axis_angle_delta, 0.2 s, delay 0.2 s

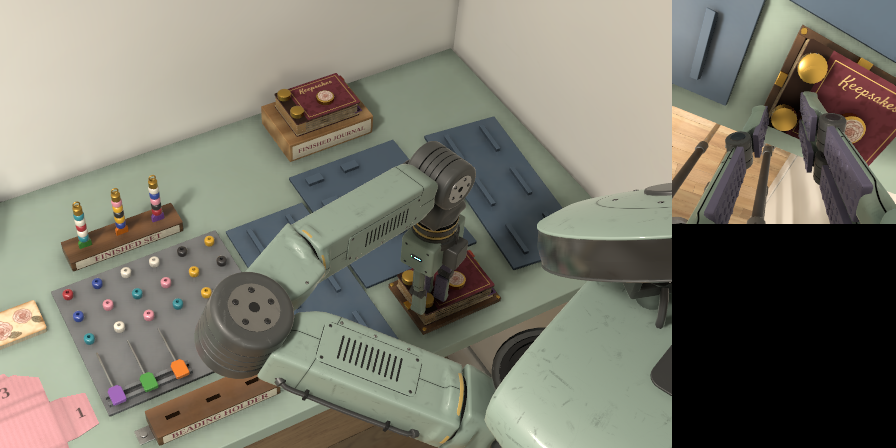R 511 -184 56, 0 0 -100, 8 -100 0, 28. Base. Camera -27 693 1328, 42 -52 -74, -76 -64 2

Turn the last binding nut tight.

position: 0.0 0.0 0.0; rotation: 0.01 -0.01 1.00 31.4; gripper: 0.9
base: 0.0 0.0 0.0
